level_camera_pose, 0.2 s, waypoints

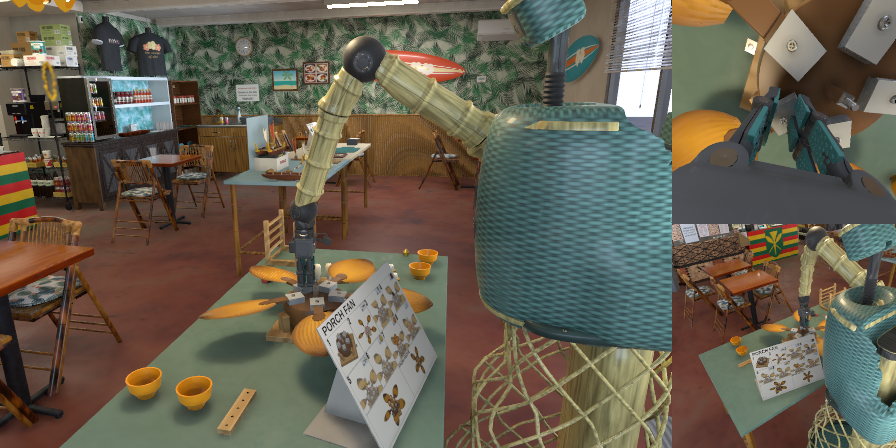R -106 597 1448, 0 100 0, -10 0 -99, 22. Base. Camera 1491, -1 27 96, 100 2 0
R473649612500600500490500401022 B500500500

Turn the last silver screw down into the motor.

R473649614500600500537500407022
